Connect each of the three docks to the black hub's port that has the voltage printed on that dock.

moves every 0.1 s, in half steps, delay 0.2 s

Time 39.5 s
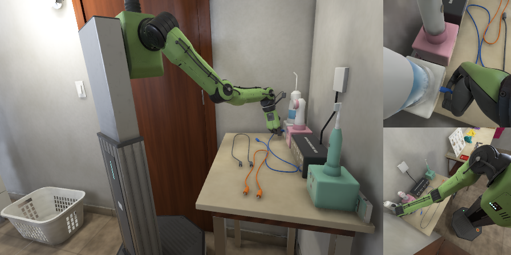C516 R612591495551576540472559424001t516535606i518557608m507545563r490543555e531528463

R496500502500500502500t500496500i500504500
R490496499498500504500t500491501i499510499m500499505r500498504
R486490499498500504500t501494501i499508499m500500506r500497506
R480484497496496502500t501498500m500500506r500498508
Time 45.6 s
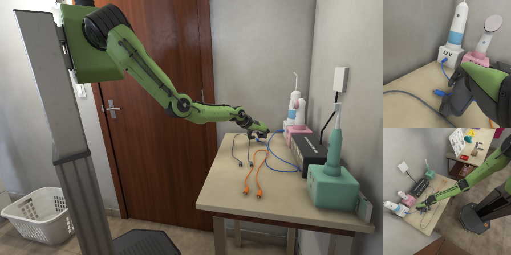C516 R578594484512592538599488497014t517526607i517567608m507544574r490540566e485534429

R504518506500502506500
R502514502
R500508500498500502500
R500504498498500502500
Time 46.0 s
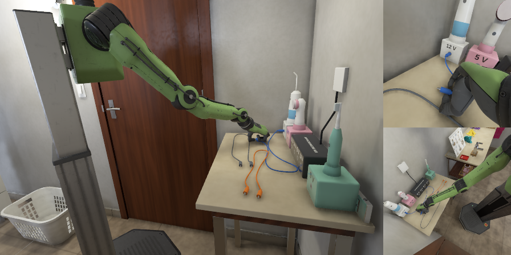C516 R579599486507592538600495495014t517526607i517567608m507544574r490540566e491528436

R500504498
hold
hold
Rt500505500i501495500
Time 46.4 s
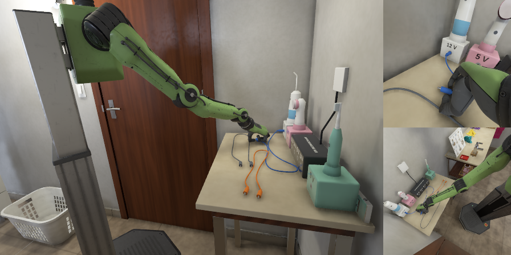C516 R579599486506593537600496495014t517526606i517567608m507544574r490540566e492526437

hold
Ri500495500
Ri500495500
R502504498t500503500i501495500
Rt500503500i501495500
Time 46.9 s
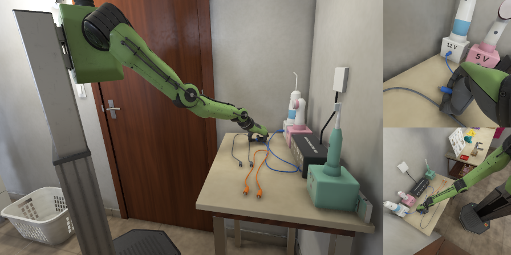C516 R579599486506593537600496495009t518529607i518562608m507544574r490540566e492526437

Rt500504500i501495500
Rt499504500i500495500
Rt500501499i500499499
Rt500504498i501496498m500500499r500500499
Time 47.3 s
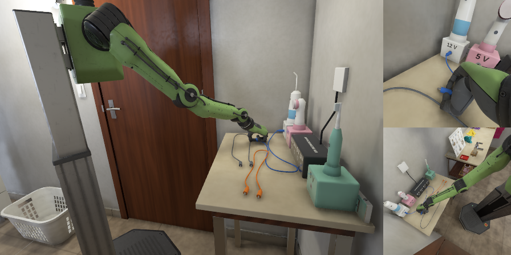C516 R579599486506593537600496495003t518532607i519556608m507544574r490540566e492526437

Rt500507496i501493496m500500497r500500497
Rt500507497
Rm500500497r500500497
Rm500500497r500500497
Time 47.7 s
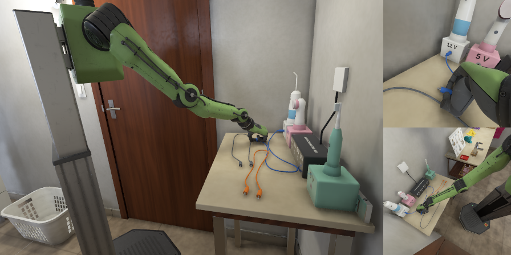C516 R579599486506593537600496495002t518533606i519556608m507544572r490540564e492526437

Rt500506497m500500497
Rm500500497r500500497
hold
R500500498t500506497m500500497r500501497
R500496498500500498500
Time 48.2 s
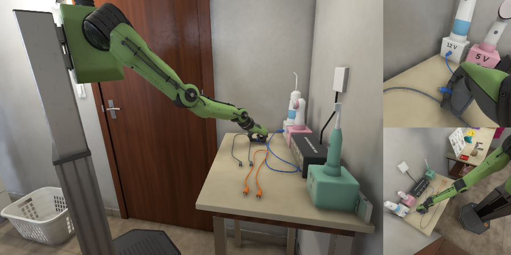C516 R579599486506593537600495495001t518534606i519556608m507544568r490540560e492526437

R500488496502500496500t500505498m500500497r500501498
R500480494502500494500t500503499i501495498m500501498r500501499
R497474486502500494500i501496498m500501500r500501500
R497468476504504494500m500500502r500500501
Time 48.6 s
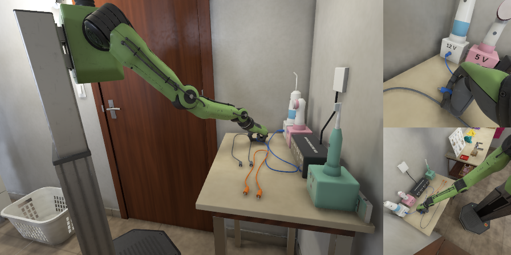C516 R579598486507592537600494495001t518534606i519556608m507544564r490541557e491528436

R494460458508512498500r500500502
R490452438512524502500m500500502
R487448416514536509500
R484452401517548517500t500504498i501495498
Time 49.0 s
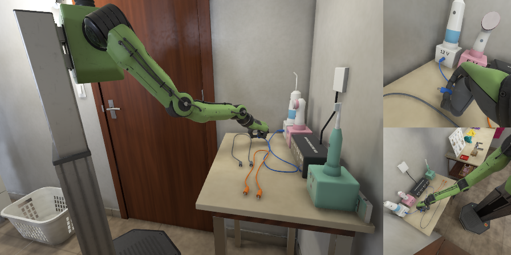C516 R579591480512591540599491491002t518533607i519556609m507544565r490542558e485534428

R486460392517560523500i501494497
R486470386517568525500t500505497m500500498r500500499
R486482388515574525500t500506497i501493496r500501498
R486492390513578524500m500500498
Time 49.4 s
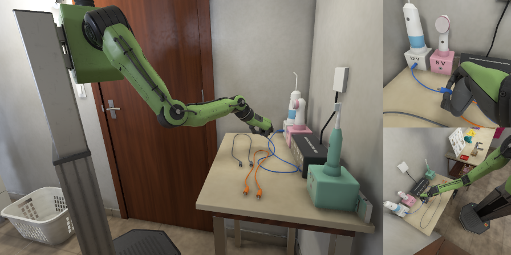C516 R576581460517588545590505457002t518533607i519556609m507545566r490542559e480538411

R488500394509578520500t501507497i501492496m500500498r500501498
R488510396507580518500
R490520398505582516500
R492528398502580512500
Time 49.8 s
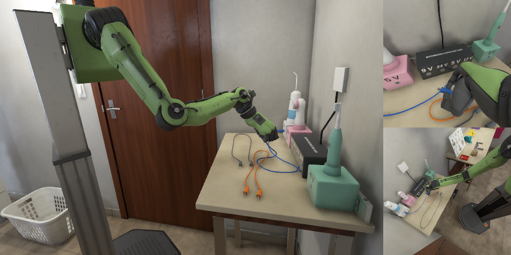C516 R573578436528587542551523417002t518534607i519556608m507545564r490543557e482536400

R494534406498572508500
R499538418498558504500
R504538438498540502500
R505532464500520502500t500505497i501495497
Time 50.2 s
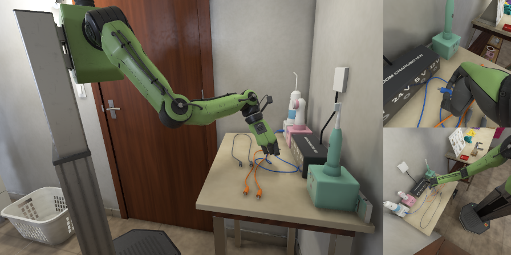C516 R571585414539589524495528404002t518533607i519555609m507545563r490543556e486533398

R503520482i501494497
Rt500503498i501496498m500500501
R500500498500500500500m500500502r500499502
Rm500500503
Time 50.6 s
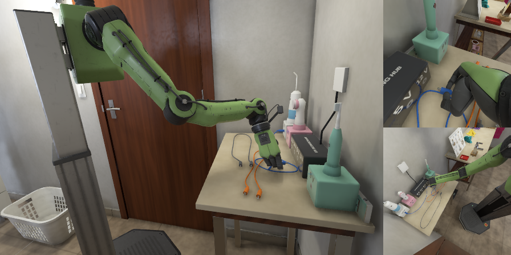C516 R573592405542589516477527407002t518534607i518556609m507545563r490543556e489531399

Rr500499502
R504500500500498500500
R514500495500494500500
R522498493500494500500
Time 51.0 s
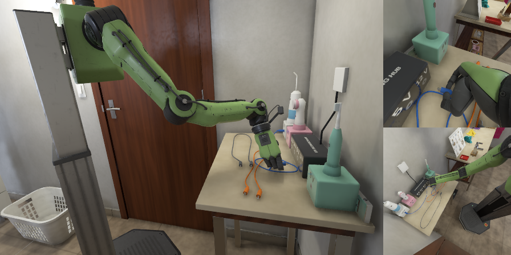C516 R573592405542589516477527407002t518534607i519556609m507544566r490542558e489531399

R526498491
R526498491
R522500493
R518500495502500498500
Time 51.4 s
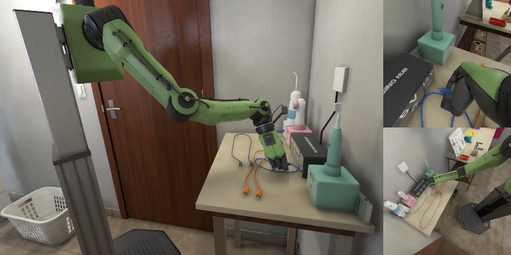C516 R577592403542589517480527406002t518534607i519556609m507545566r490542558e492529400

R512498496
R506498496
hold
R500500500
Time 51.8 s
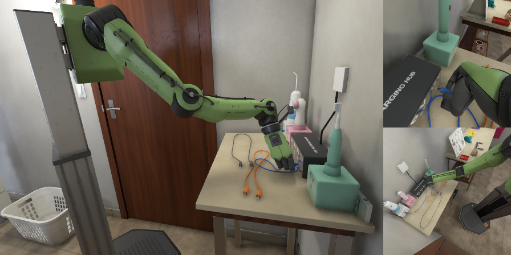C516 R581592402542589518480528406002t518534607i519556609m507545566r490542558e495527402

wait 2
R502500500
R504498498
R506498498
R506498498
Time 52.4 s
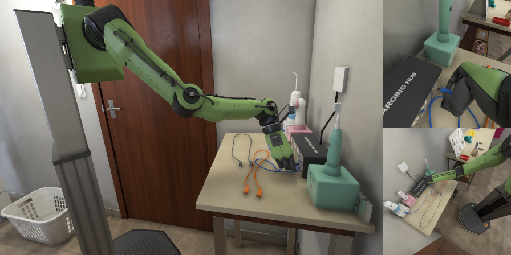C516 R581592402542589518480529406002t518534607i519556609m507545566r490542558e495526402

R506498498
R508498498500502500500t501503498i501495497r500500501
Rt502504498i501494497
Rt502505498i501493496m500500499r500500499
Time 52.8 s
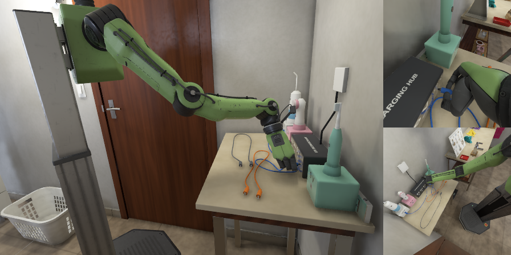C516 R582591401542589518480529406002t517534607i519556609m507545566r490542558e496525402

R504500502500500500500m500500498r500501498
Rt501506497i501493496r500501498
Ri501492496m500500498r500501498
Rt502508497i502491495r500500499
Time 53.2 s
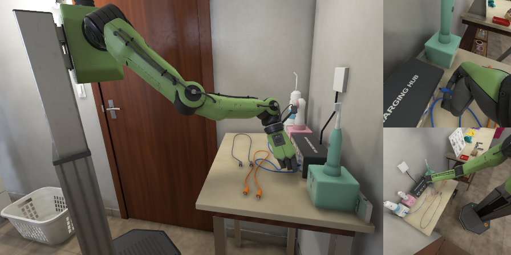C516 R583591401542589518479529407002t518534606i519556608m507545565r490542558e497525403

R504500502500502500500t502513493i503486491m499500500r500499500
R504500502502504500500t503516491i504484489
R508498502502506502500
R510498500502506502500i504483489m500500499r500501499
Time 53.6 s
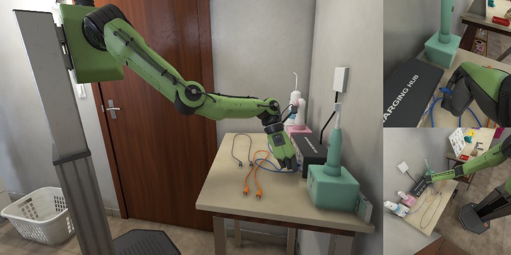C516 R583591401542589518478529407001t518534606i519556608m507545563r490543556e497525403

R512498500502506500500
R512498500502504500500
R514498497502502500500
R516496497
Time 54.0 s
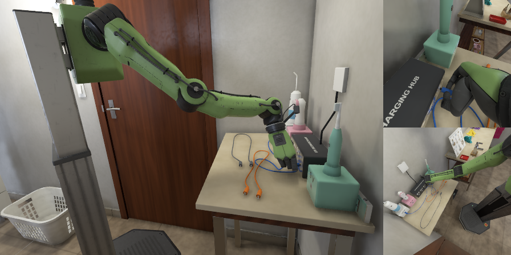C516 R583591401542589517474530408001t518534606i519556608m506545563r490543556e499523405

hold
hold
R516496497502502498500t504518490i505481486
R518496495t504522487i505478483
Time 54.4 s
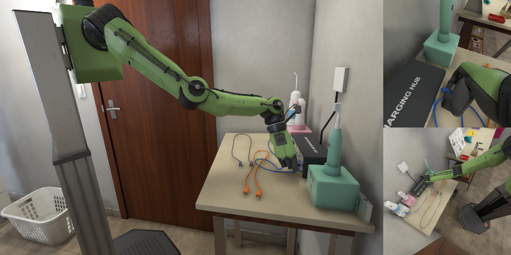C516 R584591401541589517472531409001t517535606i518556609m506545563r490543556e501522406

R518496495502502500500t504522486
R516494495i506477482
R518492495502500498500
R520492495
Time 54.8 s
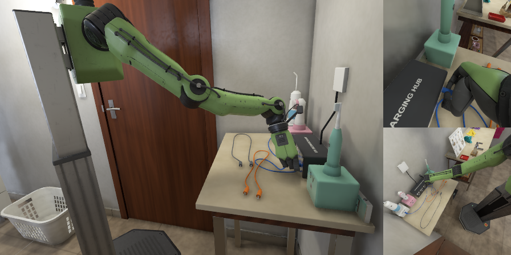C516 R585592401542589518471531410000t517535606i518556609m506545562r490543556e502520407

Rt504523485
hold
hold
R520492495t505525483i506475479
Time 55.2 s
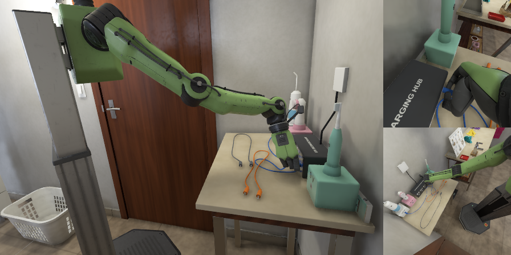C516 R585591401542589518471532410000t516535606i518556609m506545562r490543556e503519408

R522492493t506525482
R524490493502498498500i506474478
hold
hold
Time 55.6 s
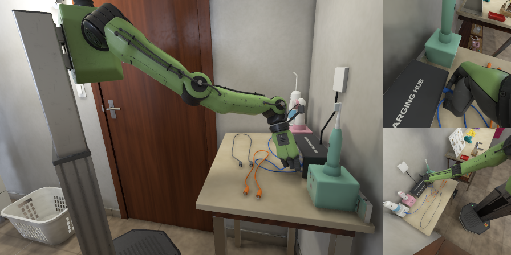C516 R585591401541589518471532410000t514536606i518556609m506545562r490543556e503519408

R516494495t505520488i505479485
R510498498500500498500t502507497i502492496
R506500500500500500500t500499500i500501500
R502502502500500502500t500498500i500502500
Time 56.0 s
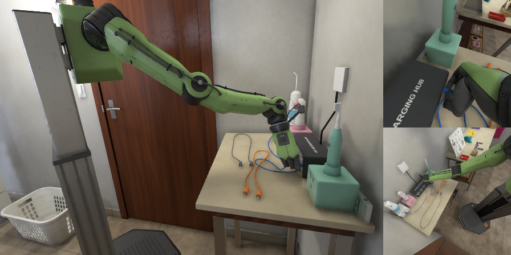C516 R586591401542589518471532410000t514536606i518557609m506545562r490543556e503519408

R500504504t500496501i499503500
R498502504500500504500t500495501i499504500
R492496502500502506500t501489501i498511498m500499505r500498504
R488486502498504510500t503494500i499509498m500498507r500497506
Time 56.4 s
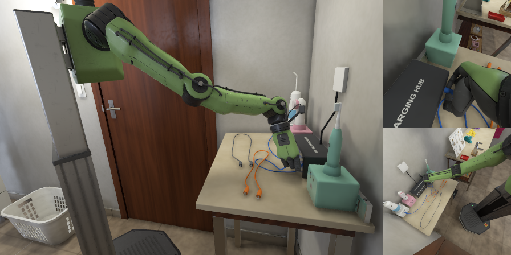C516 R586592401541589518470532410005t514532606i518560609m506545562r490543556e503519408

R480480503497502518500t503498500i500504499m500499509r500498507
R476474505497498526500r500499506
R470472509497484536500i500499500m500501504
R466474513502466546500r500500502
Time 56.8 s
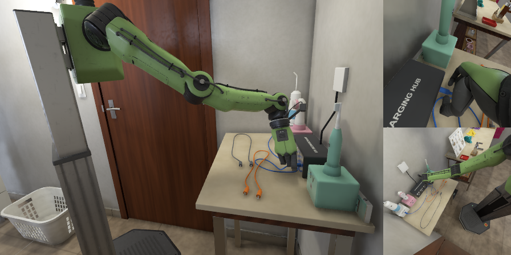C516 R582589402532594516465527410015t516526607i517568608m506543571r490540562e504518409

R467474515506452550500r500500501
R467476515512442552500m500500501r500500501
R467480517516434549500
R469482517520430545500
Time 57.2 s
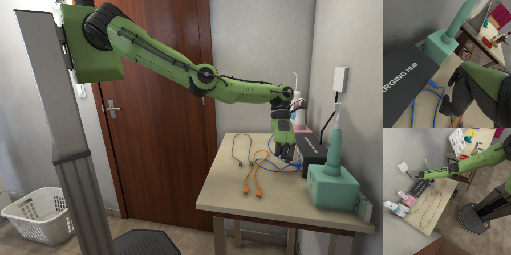C516 R574583405494597521484520403015t517526607i517568608m506544574r490540565e509512412

R471486519522428543500
R473488519521426539500
R473492519523424537500
R473494519523424535500
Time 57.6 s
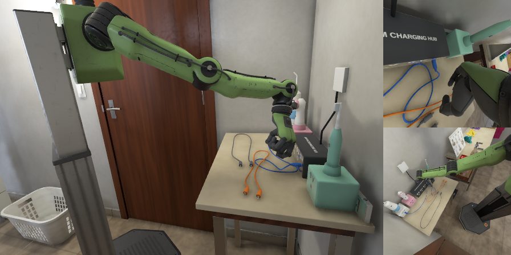C516 R566579409451585520525536410014t517526607i517568608m506543574r490540566e512507414

R475494521523424535500
R475496521525424535500
R477498521525424535500
R477500521525424533500
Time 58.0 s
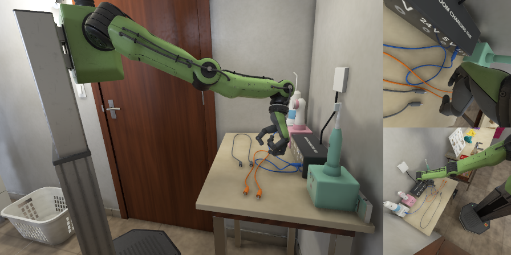C516 R559577412425566496556560443014t517526607i517568608m506543574r490540566e511508417

R475500521525424535500
R475500519525426535500
R475502521525426537500
R475504521525426537500
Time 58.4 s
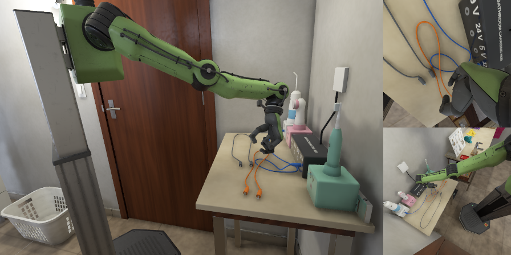C516 R553577415422549462557582490014t517526607i517568608m506543574r490540566e511508420

R473504521527428539500
R473504521528430541500
R473504523528430541500
R473506521530430543500
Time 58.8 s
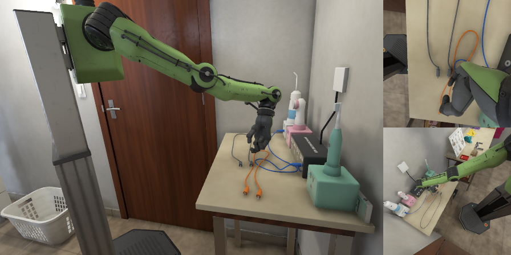C516 R549577418439540432525592531014t517526607i517568608m506543574r490540566e509510425

R473508521532432545500
R473508521530436545500
R473508519528444541500
R477506515525452537500
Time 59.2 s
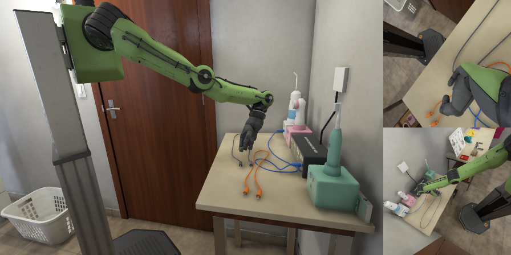C516 R544579422466542416474582551014t517526607i517568608m506543574r490540566e507512430

R481506515519466527500
R484506513511480518500
R490502506504492510500
hold
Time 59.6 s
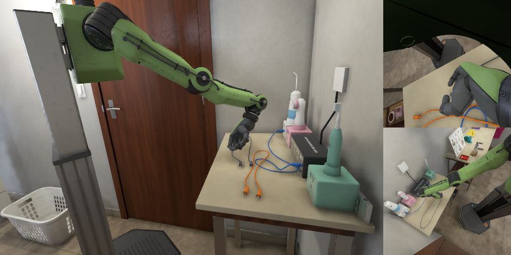C516 R540581426482550415440563549014t517526607i517568608m506543574r490540566e505513434

R500500500500500500500
hold
hold
hold
